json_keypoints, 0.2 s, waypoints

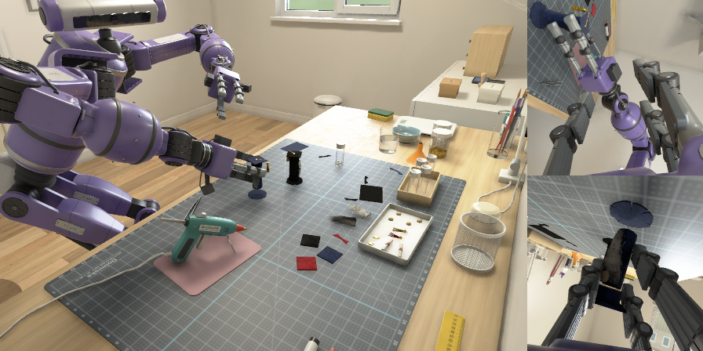R 541 -344 80, 79 35 -50, -47 88 -12, 30. L 484 -189 223, -4 -98 -20, 42 -20 89, 56. Camera 416 -1229 536, 15 87 -47, 98 -18 -2
{"right": {"points": [445.6, -386.8, 139.6, 552.4, -366.5, 82.9, 529.0, -322.4, 77.0]}, "left": {"points": [488.3, -71.7, 247.5, 499.9, -196.6, 257.0, 468.1, -181.6, 189.8]}}

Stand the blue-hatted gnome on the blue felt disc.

{"right": {"points": [443.1, -387.4, 130.3, 549.0, -365.8, 73.3, 528.2, -325.7, 68.1]}, "left": {"points": [487.8, -71.6, 247.6, 499.3, -196.6, 256.9, 467.7, -181.5, 189.6]}}
